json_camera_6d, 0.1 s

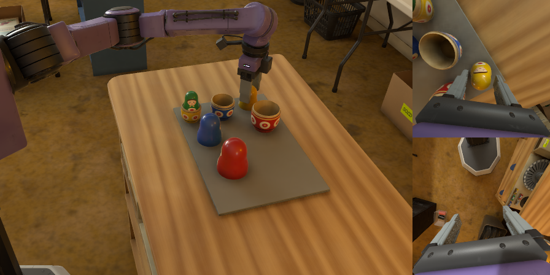R -347 116 632, -4 76 65, 69 -45 57, 94. L 119 -125 1248, -4 76 65, 44 -57 69, 58. Base. Camera 768, 4 -76 -65
{"right": {"position": [-0.347, 0.116, 0.632], "rotation": [-0.724, -0.471, 0.505, 0.689, -0.452, 0.566], "gripper": 0.094}, "left": {"position": [0.119, -0.125, 1.248], "rotation": [-0.895, -0.314, 0.316, 0.444, -0.569, 0.692], "gripper": 0.058}, "base": [0.000, 0.000, 0.000]}

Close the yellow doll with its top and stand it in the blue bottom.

{"right": {"position": [-0.347, 0.117, 0.632], "rotation": [-0.724, -0.471, 0.505, 0.689, -0.452, 0.566], "gripper": 0.094}, "left": {"position": [0.118, -0.123, 1.250], "rotation": [-0.895, -0.314, 0.316, 0.444, -0.568, 0.693], "gripper": 0.058}, "base": [0.000, 0.000, 0.000]}
